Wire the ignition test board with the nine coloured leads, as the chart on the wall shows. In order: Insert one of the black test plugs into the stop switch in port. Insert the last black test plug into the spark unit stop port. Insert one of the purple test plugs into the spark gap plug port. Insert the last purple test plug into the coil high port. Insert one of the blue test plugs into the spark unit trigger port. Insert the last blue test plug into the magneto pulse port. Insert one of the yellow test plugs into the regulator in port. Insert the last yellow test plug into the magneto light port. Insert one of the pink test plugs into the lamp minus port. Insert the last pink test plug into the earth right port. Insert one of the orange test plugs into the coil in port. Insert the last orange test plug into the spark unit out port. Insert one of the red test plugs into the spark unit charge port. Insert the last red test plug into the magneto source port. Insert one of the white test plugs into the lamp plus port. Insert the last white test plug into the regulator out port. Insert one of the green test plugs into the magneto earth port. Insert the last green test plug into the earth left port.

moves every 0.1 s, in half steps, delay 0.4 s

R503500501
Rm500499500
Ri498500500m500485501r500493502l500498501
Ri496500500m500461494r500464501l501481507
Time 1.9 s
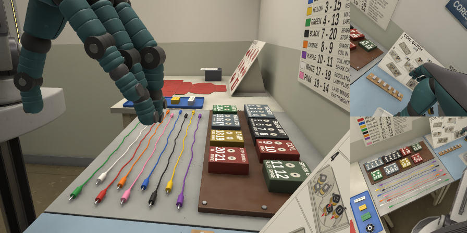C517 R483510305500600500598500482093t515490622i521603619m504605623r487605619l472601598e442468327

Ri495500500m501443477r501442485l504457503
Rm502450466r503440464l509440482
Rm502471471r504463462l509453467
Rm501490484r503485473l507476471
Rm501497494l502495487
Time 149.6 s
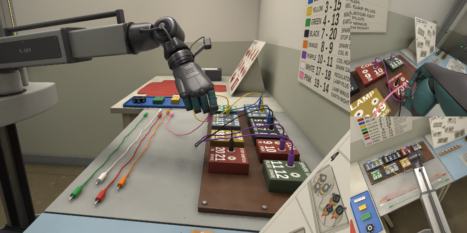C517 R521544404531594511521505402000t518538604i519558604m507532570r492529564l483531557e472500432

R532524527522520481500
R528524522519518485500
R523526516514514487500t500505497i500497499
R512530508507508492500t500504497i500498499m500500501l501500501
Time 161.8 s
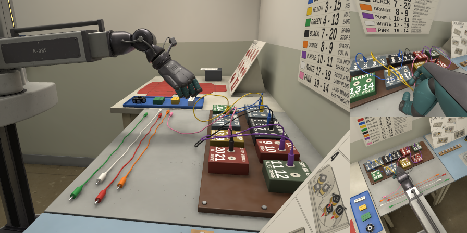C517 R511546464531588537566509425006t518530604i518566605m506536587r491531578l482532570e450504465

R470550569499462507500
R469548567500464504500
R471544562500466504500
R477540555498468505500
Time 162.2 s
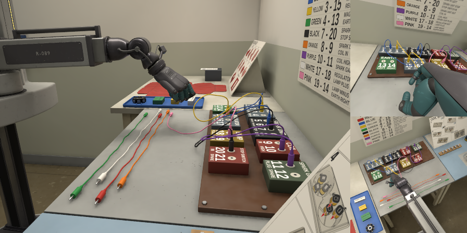C517 R503554480515590542584510447006t518530604i518566605m506536587r491531578l482532570e446509470

R483530541500476504500
R487522530500482504500
R492512517
R499504503
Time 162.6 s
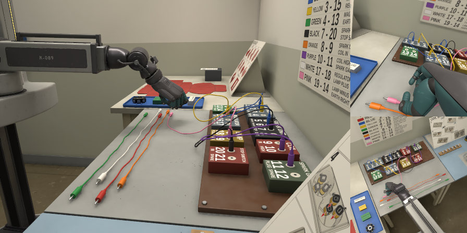C517 R496564494501591542595512471006t518530604i518566605m506536587r491531578l482532570e443516476

hold
hold
hold
hold
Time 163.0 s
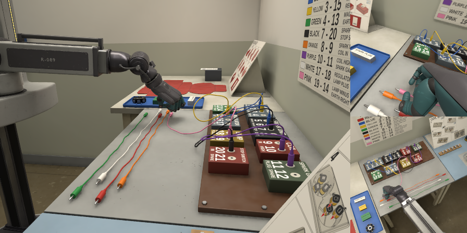C517 R493568500495591541597514481006t518530604i518566605m506536587r491531578l482532570e443519479

R497520499503498501500i500499499
R494538501504496500500t500503498i501496498m500500499r500500498l501500500
R495540498t499501500i500498500m500501500r500500499l500501501
R498530496t500501500i500499500
R501518497t500504499i500496499m500499498r500499497l500500499
R502512499t499501500i500498500m500500501r499500500l500500501
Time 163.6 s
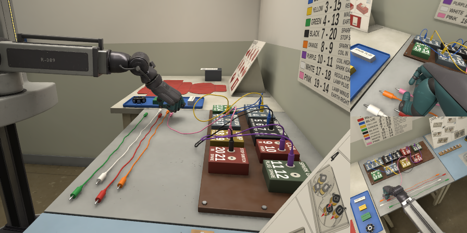C517 R493570500494591542597515482006t518530604i518566605m506536587r491531578l482532570e443520479

Rt498504501i500496500m500500501r500500501
Rt498504501i501496499r500500501
Ri501496499
Rt498505500i501495499
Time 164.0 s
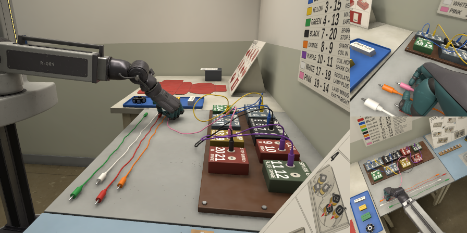C517 R492576500494590543597515483003t519531604i518563604m506536586r491531578l482532570e443525478

Rt498505499
Rt498502499i500499499l501500500
Rt498505497i500496497m500499497r500499497l501500498
R500506500t499506497i501495497m500498496r500499496l502499496
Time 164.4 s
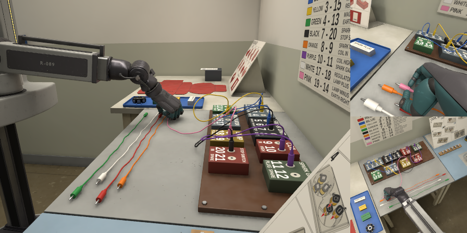C517 R492576500493590543597516483000t520533604i519558603m506536587r491531579l481532571e443525478

R500498500i501494497m500498496r500499496
R502490499t499506497m500498496r500499496l502499496
R502482499t499507496i501493496m500498496r500499496l501499496
R500476500t499506496i501494497m500499496r500499496l501499496
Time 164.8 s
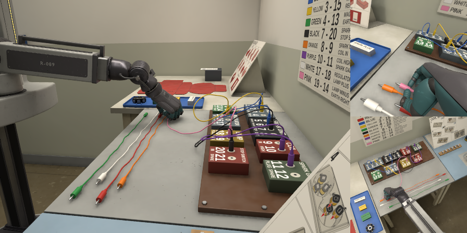C517 R492576500493590543597516483000t520536604i519556603m506536586r491531578l482532570e443526478

R499474498t499504497i501496498m500499496r500499496l501500496
R501476497m500499496r500499496
R502484499m500499496r500499496
Rm500500497l500501499
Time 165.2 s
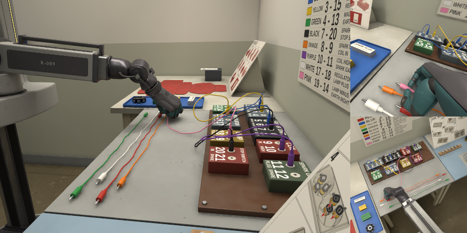C517 R492574500494590543597515483000t519536605i519556603m507533581r492530573l483531565e442524478

R501500497
hold
Rr500501498
hold
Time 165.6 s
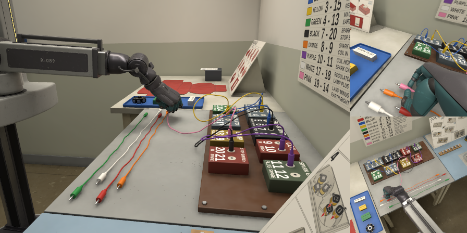C517 R492569500494590543597515483000t518537605i520556603m507532576r492529569l483530560e442520478

R507498497496498500500
R516494491487498501500
R525492487478496501500t500504497m500500499r500500497
R533488485473494499500
